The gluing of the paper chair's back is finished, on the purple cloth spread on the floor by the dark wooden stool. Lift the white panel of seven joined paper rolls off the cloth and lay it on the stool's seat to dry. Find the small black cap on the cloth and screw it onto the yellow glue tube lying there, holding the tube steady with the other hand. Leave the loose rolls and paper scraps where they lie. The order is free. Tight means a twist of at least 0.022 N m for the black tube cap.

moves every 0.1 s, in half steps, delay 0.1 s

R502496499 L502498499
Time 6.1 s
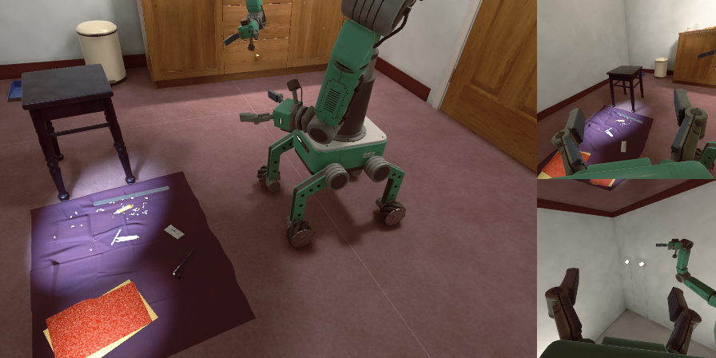C539 R479620618472510405590467470116e488530679 L498615472417507556555489583116e551532414

B501500502
B504501508
B508503516
L500498498 B511504524
B515505533
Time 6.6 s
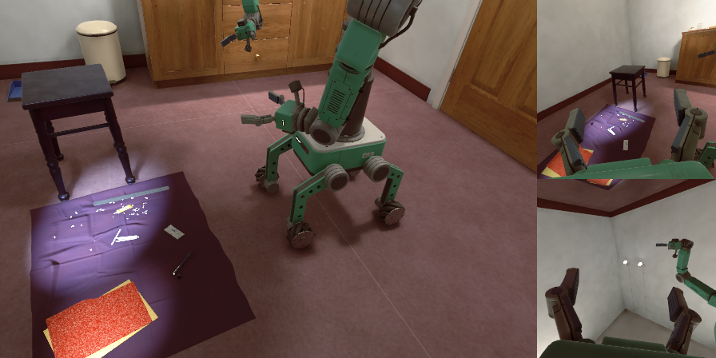C539 R474620611476510403591467474116e480530673 L499615467415507552551489585116e555532411

B519507541
B522508547
B525509554
B528511561
B531512566
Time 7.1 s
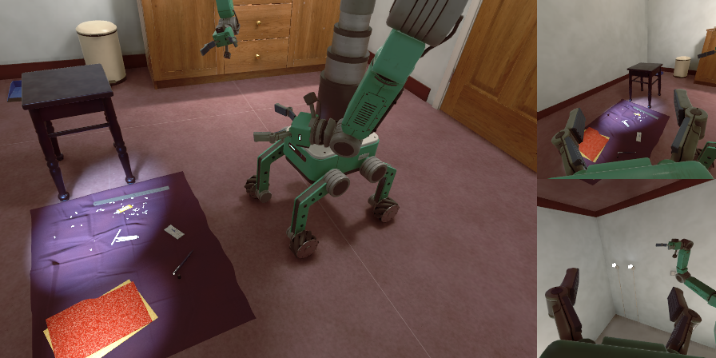C539 R456620582494510401594467491116e451530643 L507615444407507536535489593116e572532400

B533513571
B535513576
B536514579
B537515581
B538516583
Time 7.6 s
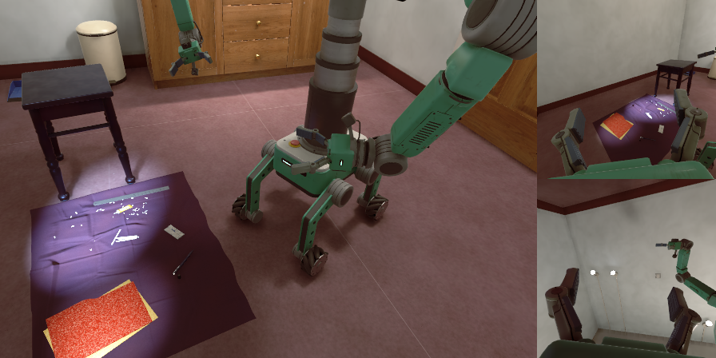C539 R439620531522510403593467518116e417530589 L527615414401507508507489599116e602532389

B538516584
R502496500 B538515585
B538515585
B538515583
B537515580
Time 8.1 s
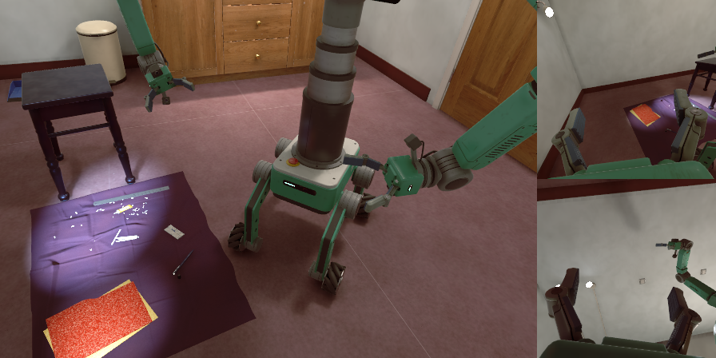C539 R439620472551510415583467546116e400530520 L558615387403507477477489597116e637532387

B536514578
B533513573
B531512569
B529511564
B527510559
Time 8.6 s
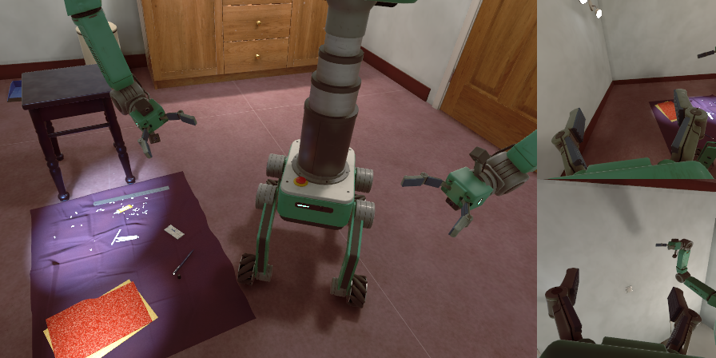C539 R453620424572510431568467566116e402530460 L591615374412507453452489587116e666532394

B524509552
B520508544
B517506537
B514505529
B510503521
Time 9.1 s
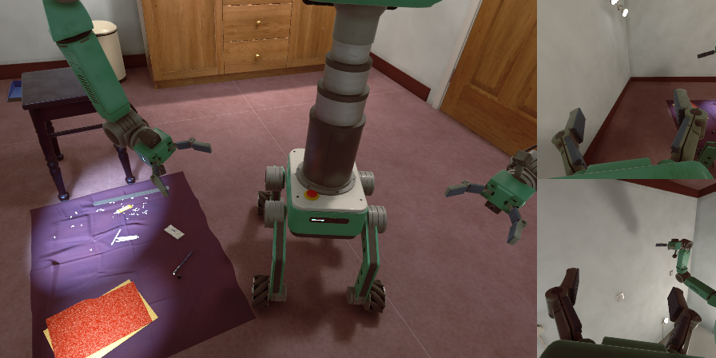C539 R467619397582510443557467575116e411530425 L611615370421507439439489578116e682532401

B506502513
hold
hold
hold
R500500500 L500500502
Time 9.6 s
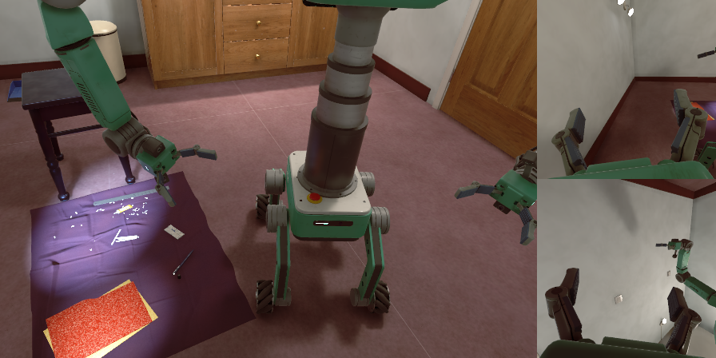C539 R469620394583510445555467577116e413530420 L614615369422507438437489577116e685532402

R502508500e500512498 L502508500e498512500
R502518500e500522498 L502518500e500522500
R501528502e500532500 L501528502e500532500
R501534502e502540499 L501536502e498540500
R501544502e505548497 L501546502e494548499
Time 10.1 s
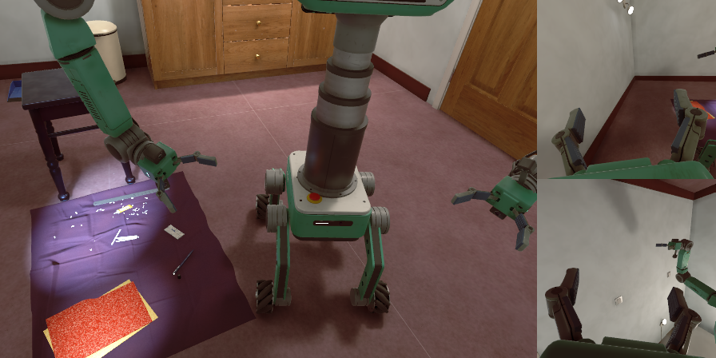C539 R469626394583510445555467577116e413537420 L614622369422507438437489577116e685538402

R502544500e505548497 L500546500e496548499
R500542500e503546497 L500542500e498546500
R500542500e502546499 L502544500e498546500
R501538502e500542500 L501540502e498542500
R501534502e500538500 L502534500e500538500
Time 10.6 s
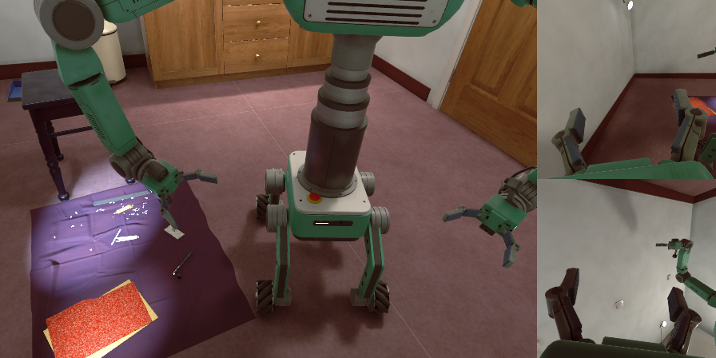C539 R469639394583510445555467577116e414549420 L613634369422507438437489577116e684550402

R502532500e500536498 L502532500e500536500
R500532500e500536498 L502534500e500536500
R502534500e500538498 L501534502e499538498
R501538502e500542500 L501538502e499542498
R501540502e500544500 L500542502e498544500
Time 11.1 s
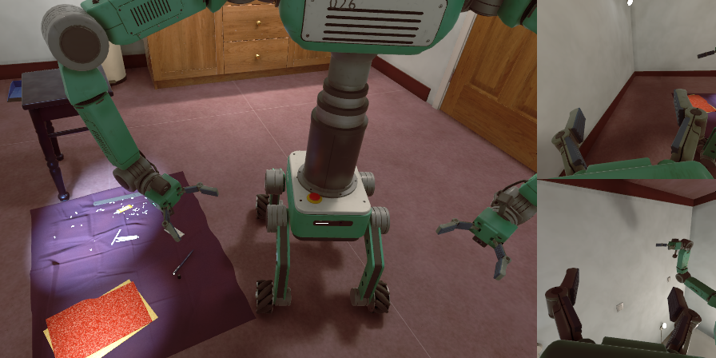C539 R469649394583510445555467577116e414559420 L614644369422507438437489577116e684560402

R500538502e500542500 L500540500e500544500
R500540500e502544499 L502542500e500544500
R502538500e500542498 L502538500e500542500
R502540500e500544498 L500540502e498544500
R500540502e500544500 L501540502e498544500
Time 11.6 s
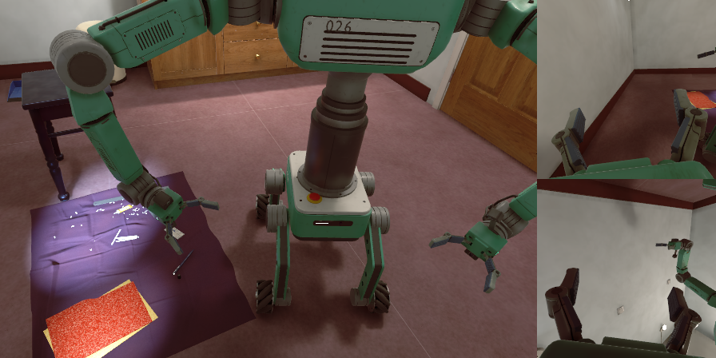C539 R469660394583510445555467577116e414571420 L614656369422507438437489577116e684572402

R500538502e500542500 L501538502e498542500
R502534500e500538500 L502536500e500540500
R502536500e500540498 L500536500e500540500
R502536500e500540498 L500538500e500542500
R500534502e498538500 L502536500e500538498
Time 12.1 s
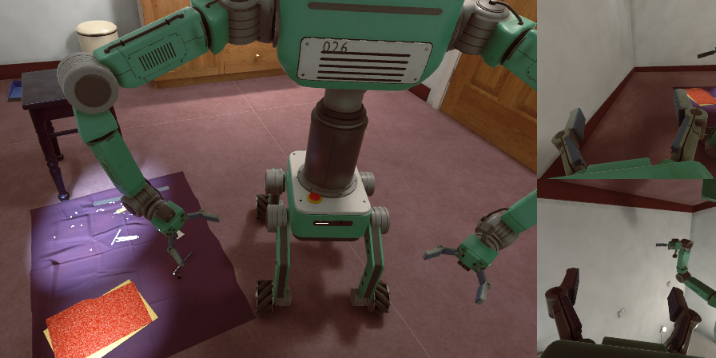C539 R469671394583510445555467577116e414582420 L614667369422507438437489577116e684583402

R500526502e495530503 L501526502e502530499
R502514500e498520501 L500514502e502520499
R502504500
L502500500
hold
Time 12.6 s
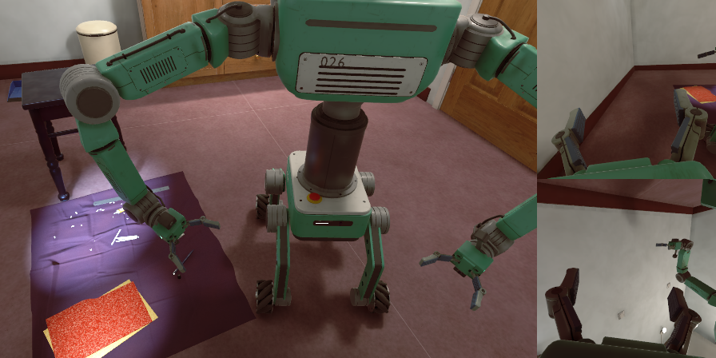C539 R469675394583510445555467577116e413586420 L614671369422507438437489577116e685587402

hold
hold
R495512513504500507500 L502498515496506499500
R487530526509502515500 L507496531495514497500
R480548540513502522500 L513494549491522494500
R475560549516502527500 L516494560487528493500
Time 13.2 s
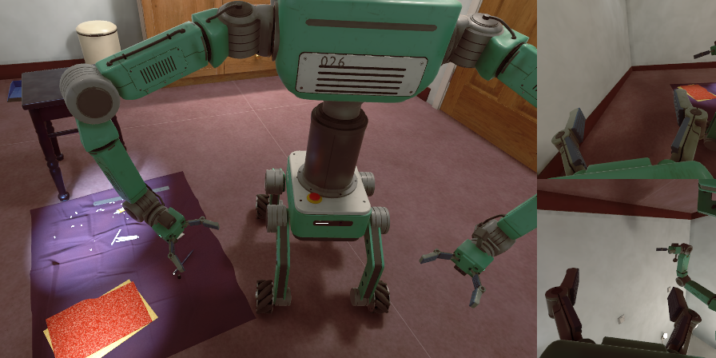C539 R467680397581518445558468575116e413587421 L615671373418507443442492581116e686586403

R471570557519504532500 L517494570485532492500
R470574561520504534500 L519494573486534490500
R468572562520504534500 L518492575486534490500e498482493
R468570560520502534500 L517492572484534492500
R469570558522502534500 L516494574484536492500
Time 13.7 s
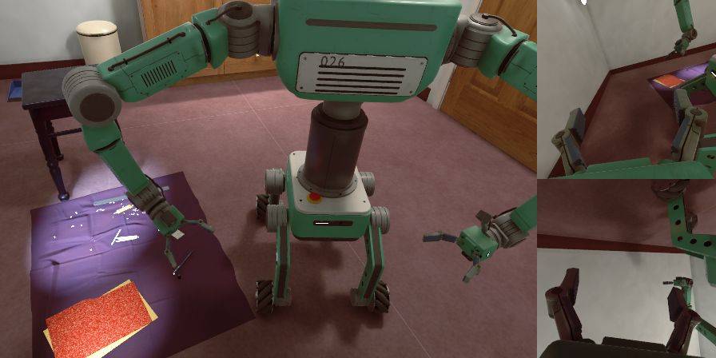C539 R459699412570549448569473568116e412591425 L619669392406509468468507595116e687581403

R467568556522502534494 L518494575486536490500
R467564556522502534500e509518496 L518494575486534490500
R466562553522500534482 L519492573485534492500
R466560551524500535500 L519494573485536492500e485482486
R465558549525500533478 L519494573484536490500e482478483
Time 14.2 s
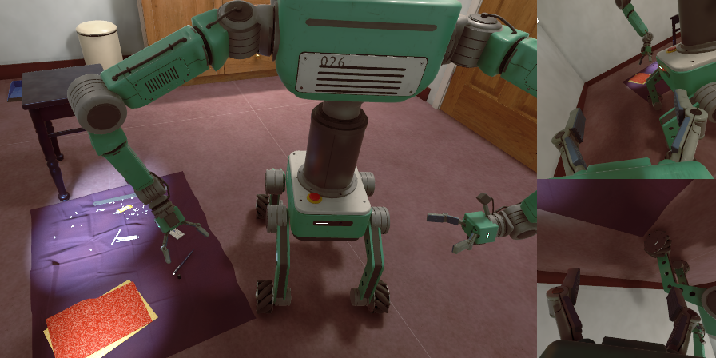C539 R450718427550577460576483563099e414596424 L624668412401515496500522598116e686576401

R465556547523500533500 L518494575484534490500
R464552545523500533487 L518494575486534490500
R464550545525500533500 L518494575485536492500
R464550543527498532486 L519494573485536492500
R465550541525498531500 L519494573486534490500e479480484
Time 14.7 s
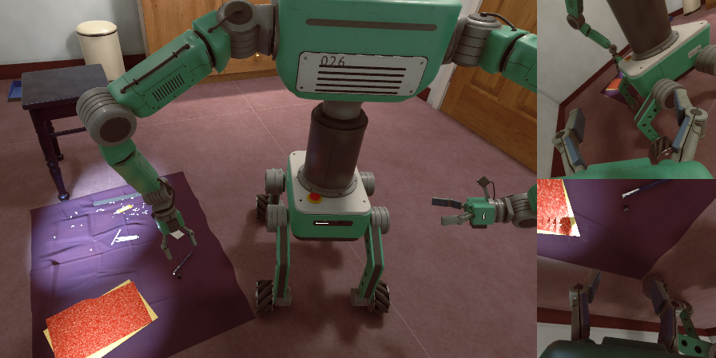C539 R441733439525595480580492560069e421603420 L629667431406525524532534589116e683571398

R463556542523498531491 L519494573486534490500e474480481
R466574537522498528500 L521494573486536490500
R474592531519500523500 L521494573486536490500
R485598517511500515500 L518494568486532490500
R494592509504500509500 L515494562487528493500
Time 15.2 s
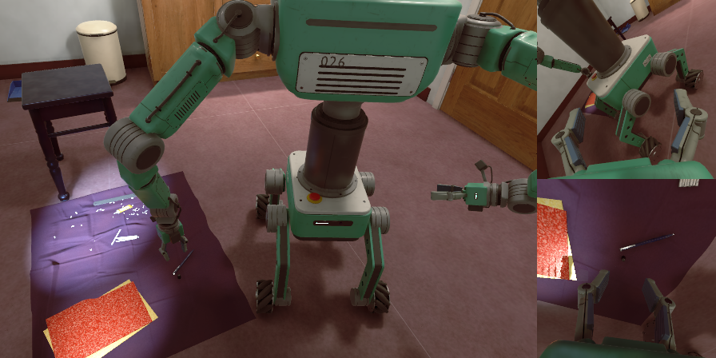C539 R433753449502600499580499560052e436622420 L634666450420537548560540569116e679566395

R498570501 L513496547491522494500
R500548500 L511496532495516497500
R500522498 L504496516497508497500
R500504500 L500498506
hold
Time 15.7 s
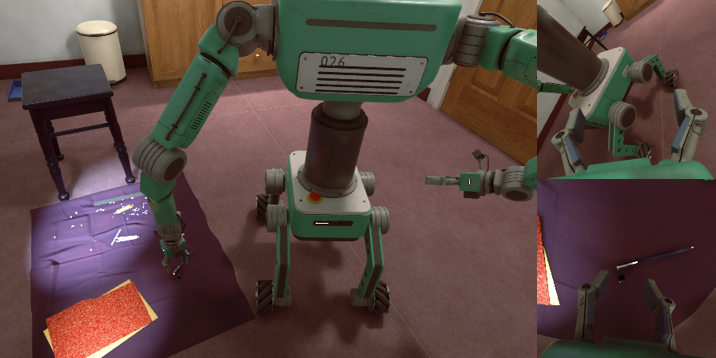C539 R432767449500600500580500560052e441632427 L637665459430544556571542557116e678564394

hold
hold
R500498500
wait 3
R504506491500500500487
R509514482500500500476
R510520478
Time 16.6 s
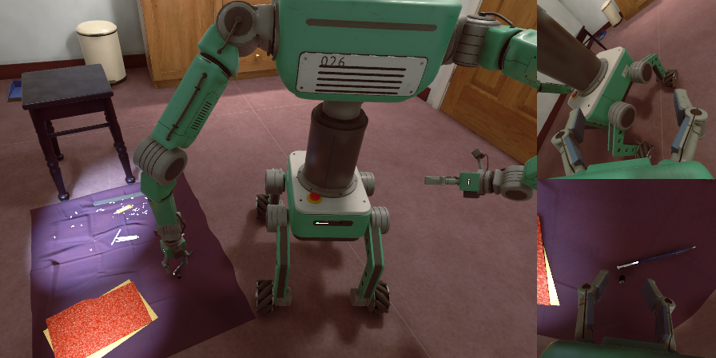C539 R433769448500600500580500560052e442633428 L636665460430544556571541557116e678564394

R509520482
R505518487
R503518495
R503518497500500498500
R500516500
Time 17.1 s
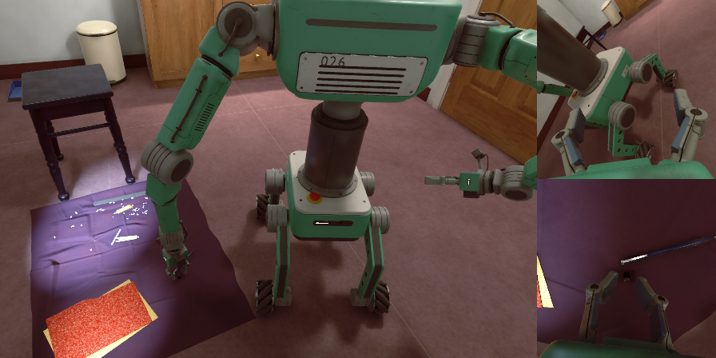C539 R435774445500600500580500560028e444637434 L636665460430544556571541557116e678564394

hold
R498500501
hold
R500498500500500502482
hold
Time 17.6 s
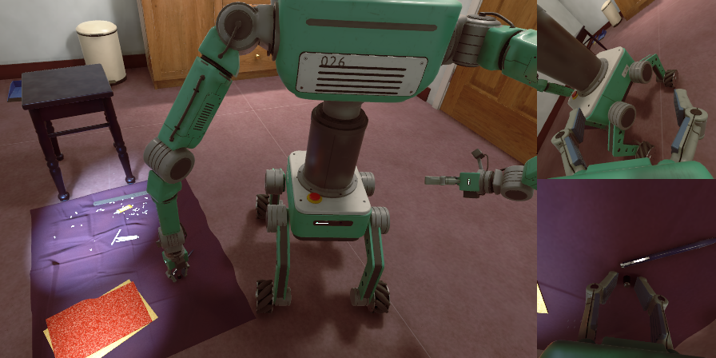C539 R434776445500600500580499560028e444639436 L636665460430544556571541557116e678564394

hold
hold
hold
hold
R502498500500500500497
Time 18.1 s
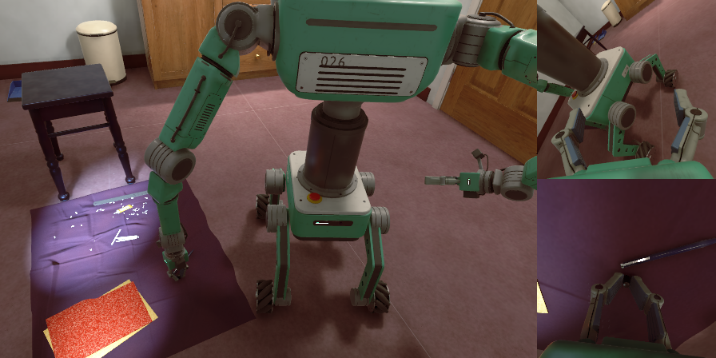C539 R434776445500600500580500560013e445639436 L636665460430544556571541557116e678564394

hold
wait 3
R500496500
R500494498
hold
hold
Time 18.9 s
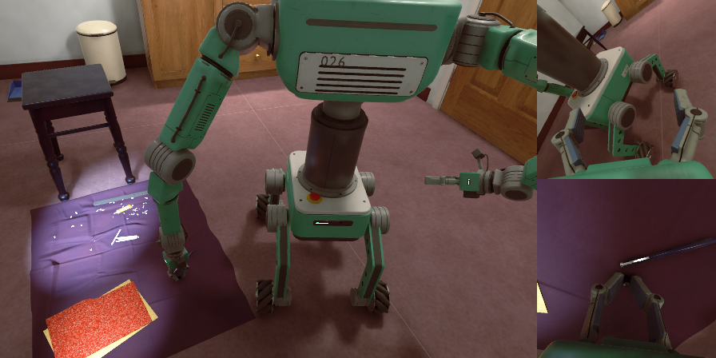C539 R434776444500600500580500560013e445638435 L636665460430544556571541557116e678564394

hold
R502478499 L507502504498506500500
R503454497499500498500 L516506504497514497494
R505426487499502498500 L523512506495520497500
R511410482499504496500e470424422 L529516507493524494489e462504480
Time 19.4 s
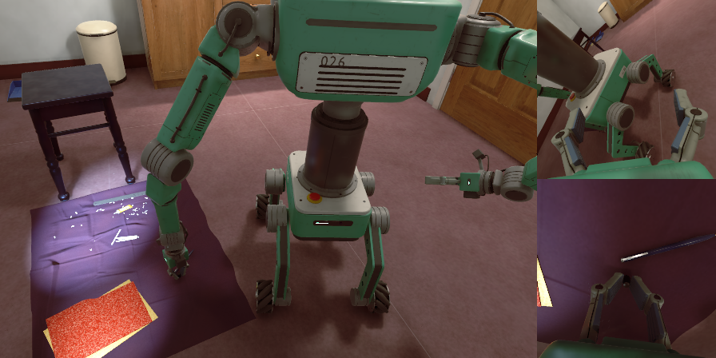C539 R435770444501600500580500560013e443631425 L638666460434546560575541551116e675565393

R521404464496506493500e464416431 L535520509491530494500
R533410453495508488500e460416445 L535520507491532494486
R545418437492510483500 L537522507490532491500
R551424428490512481500 L537522509490532491495
R554428425490514481500 L537522509491532494500
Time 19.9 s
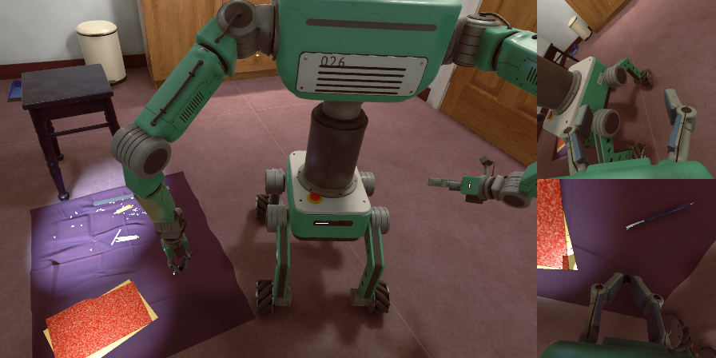C539 R443747432510599494584495555013e433610411 L648672462455554571588539526096e664567388

R554432425490514481500 L537522507491532494495
R556432425490512481500 L537522507490532491500
R557432428490510481500e469444498 L537522509490534491496
R563432431488510481500 L539522510489534493500
R568434435490510481500 L539522508489532493495
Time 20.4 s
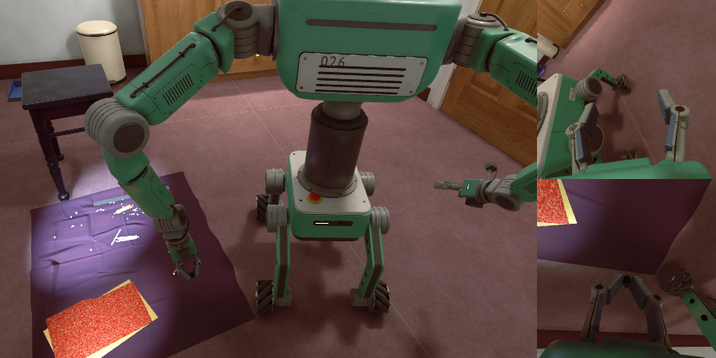C539 R457730413524596484588485546013e426594408 L657679464481562576594535495085e654571385

R575436439491510479500 L537520507492532492500
R578438445491508479500 L535520507492532492495
R583440451491508479500 L535520507489532493500
R588442454493506480500e502484492 L539522508489532493495
R593446459493504480500e507490489 L540522506490532491500
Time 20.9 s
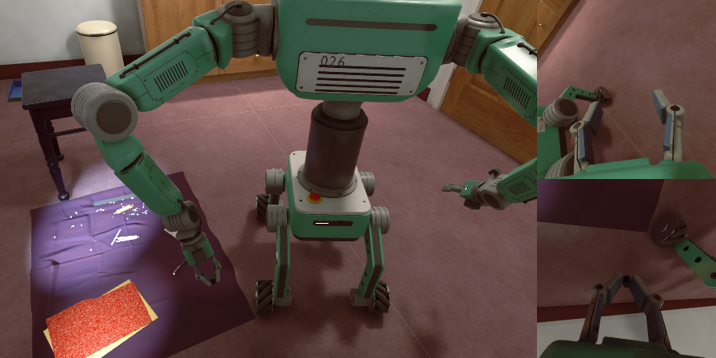C539 R478714397539588474587473540013e426587406 L667685466507569572590527465072e645578384

R593450466492502482500e514496485 L537522507492532492495
R599452469494502482500e519500482 L537522507492534492500
R601454474495502480500e523506481 L538522505489534493495
R600456478495500480500e528510480 L536520505489532493500
R602456478494500482500e534514478 L537522507491532494495
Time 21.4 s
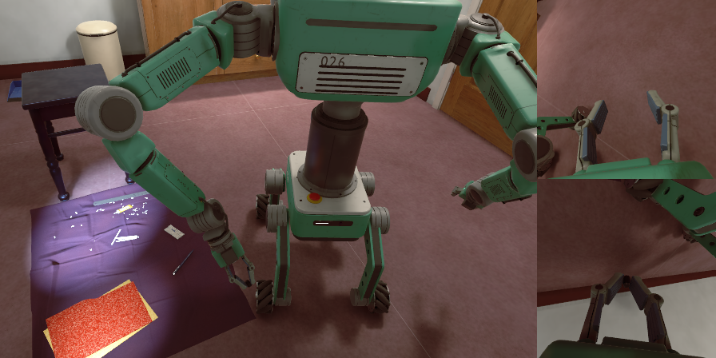C539 R503701389553579468583460540013e431587400 L677691467532574560577517438060e635589385

R602456478494500482500e537512476 L537522507492532492500
R602456478494500482500e539514477 L538522505490532491496
R601456476492500482500 L536520505489532493500
R600458478494500482500 L536520505491532494494e470558528
R596460481494500482500 L532518504491530494500e470556530
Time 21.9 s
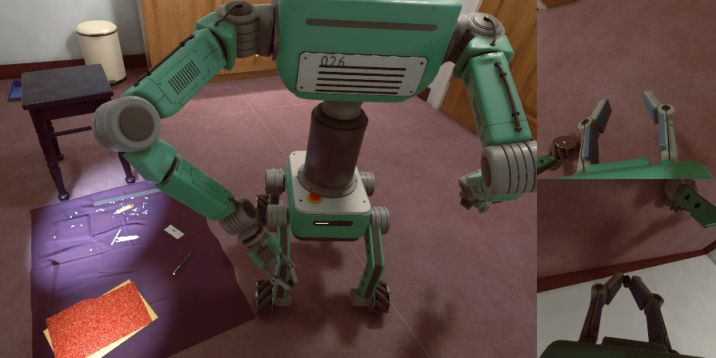C539 R530691383565567465575450543013e442590394 L687697469552575541556507418047e626604391

R585464482496500484500 L528516505491526494500e474550529
R564472485495502486500 L521512505493520494500
R544478490496500491500 L516506504497514497500
R523488498 L506502500
L502500500
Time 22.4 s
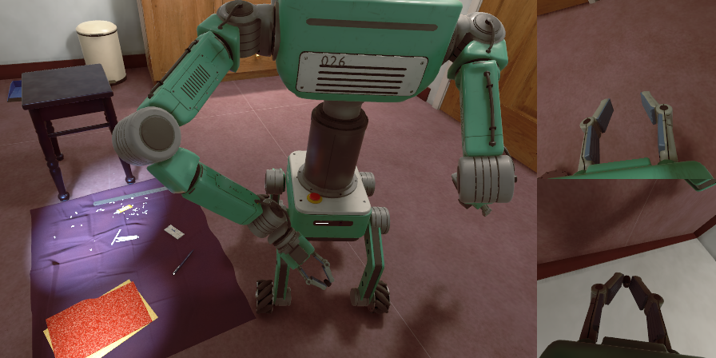C539 R548684379572558462569443544013e450592391 L693701469561574527540501408045e622613396

hold
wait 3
R500498502
R499498504
hold
hold
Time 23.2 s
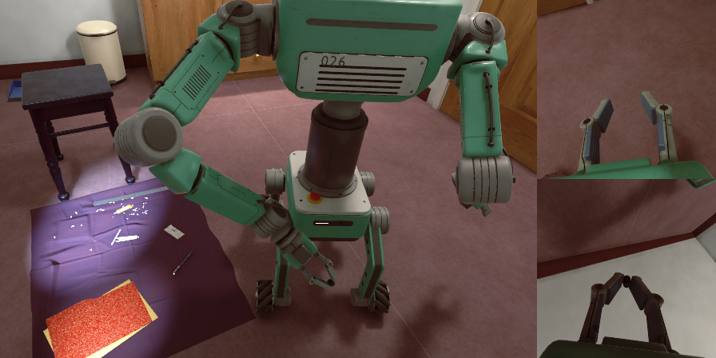C539 R548684379572558463569443544013e450593391 L693701469561574527540500408045e622613396

hold
hold
B499499495
B497497488
B495495481
B493494475
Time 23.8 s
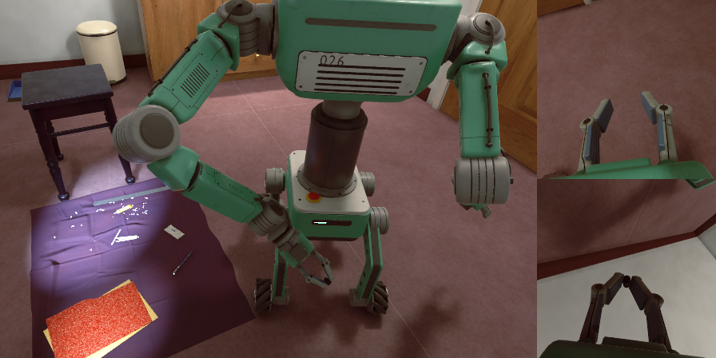C539 R544684380571558460570443542013e446592395 L692701466562575525537501407045e619613395

B491493468
B490491462
B488490456
B486489450
L500496500498500500500 B485488445
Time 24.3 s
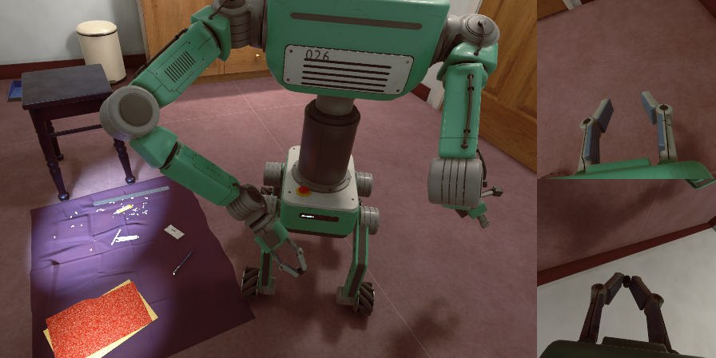C539 R525684390564558450576443531013e431592419 L684701453565574516523501403045e601613393

B484487441
B482486436
B481485431
B480484427
B479483423
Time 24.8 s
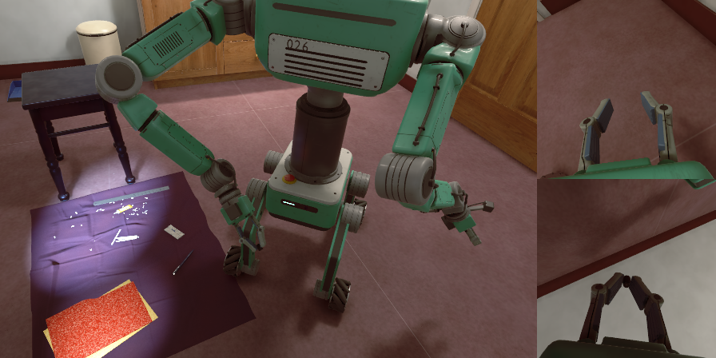C539 R498684410550558436581443512013e413592461 L668701433567575499499500400045e573613395

B478483421
L500498502 B477482418
B476482416
B476482415
B476481414
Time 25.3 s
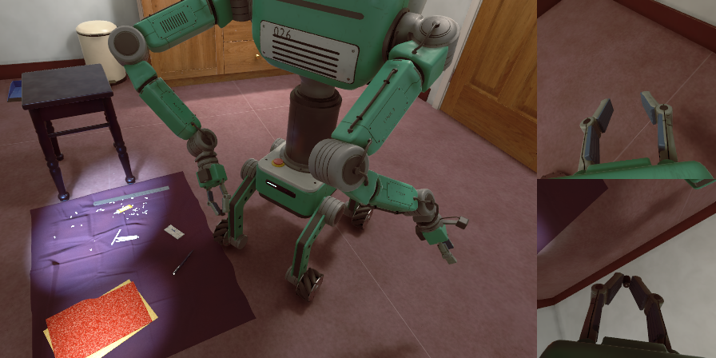C539 R472684444529558424581443487013e407592519 L641701415563574479469500405045e539613408

B476481413
B475481413
B475482413
B476482414
B477482416
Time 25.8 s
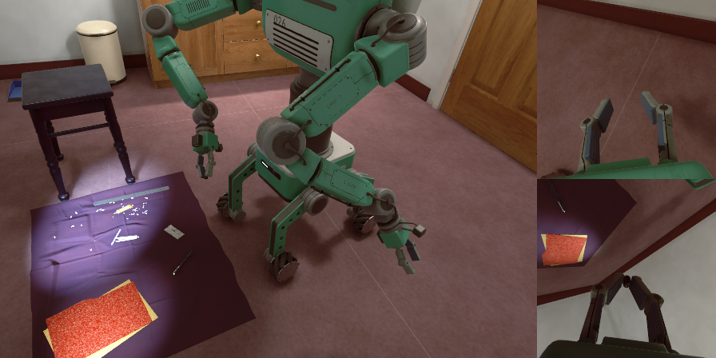C539 R458684487503558419573443462013e419592578 L608701406554574460440500420045e509613431

B477482418
B478483421
B478483423
B480484427
B481485431
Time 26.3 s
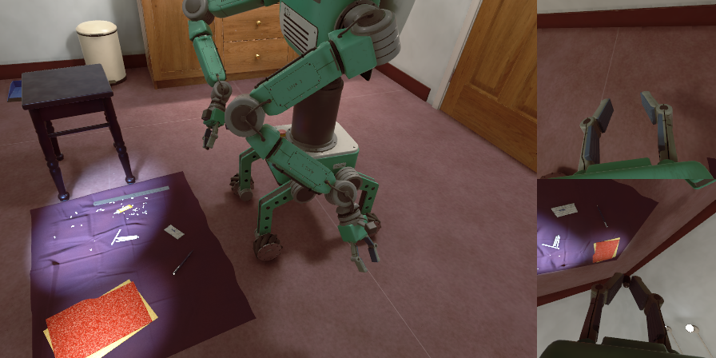C539 R457684528480558421559443443013e446593627 L577701407540574446420500440045e490613460

B482486435
B483487439
B485488444
B486489450
B488490455
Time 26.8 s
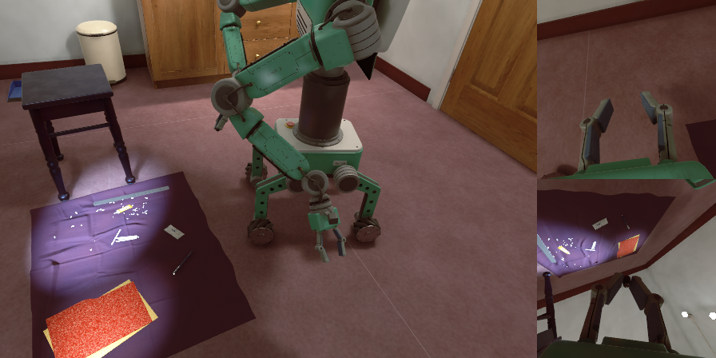C539 R463684558463558427545443432013e474593656 L555701414527574439409500459045e482613484

B489491461
B491492467
B493494474
B495495480
B497497487
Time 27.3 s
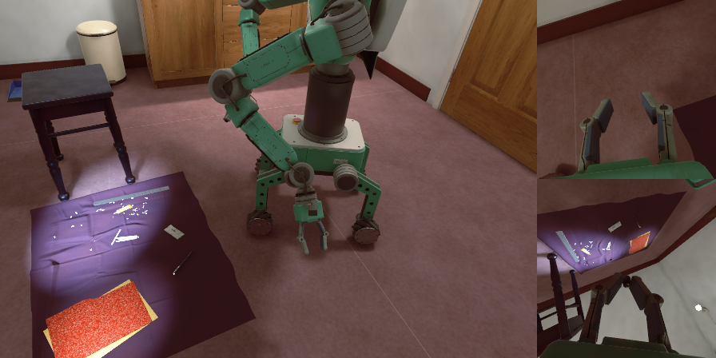C539 R470684573455558432537443427013e492593669 L544701419520574436405500470045e479613497

B498499493
B501500495
B505501491
B511502482
B517504471
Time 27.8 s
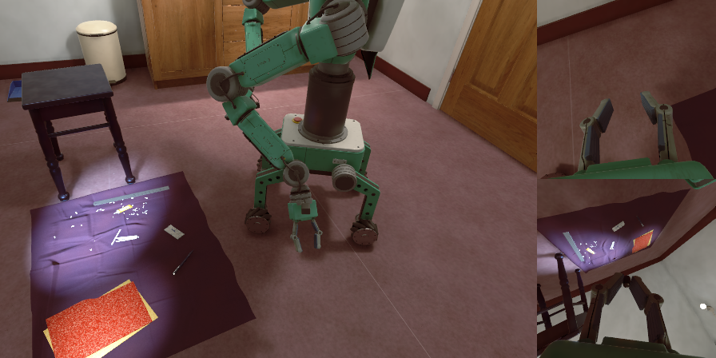C539 R469684576452558434534443425013e495593672 L538701420517574436404500474045e476613501

B522505462
B527505453
B532506445
B536506438
B539507432
